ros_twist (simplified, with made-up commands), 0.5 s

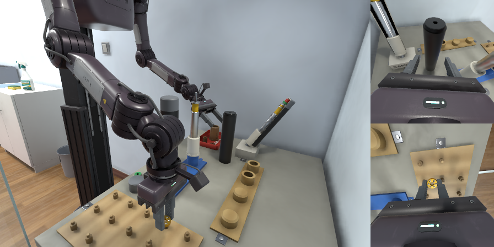R 487 -402 70, 0 0 -100, -26 -96 0, 25. L 534 66 157, 73 -46 -50, -53 -85 0, 66. Base. Camera 617 -699 420, -27 90 -34, 96 29 3

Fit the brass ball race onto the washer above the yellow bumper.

right_twist: {linear: {x: -0.160, y: 0.084, z: 0.074}, angular: {x: 0.00, y: 0.00, z: -0.05}}
right_gripper: {position: 0.000}
left_twist: {linear: {x: 0.000, y: 0.001, z: 0.000}, angular: {x: 0.00, y: 0.00, z: 0.00}}
left_gripper: {position: 0.066}
cmd_vel: {linear: {x: 0.000, y: 0.000}, angular: {z: 0.000}}
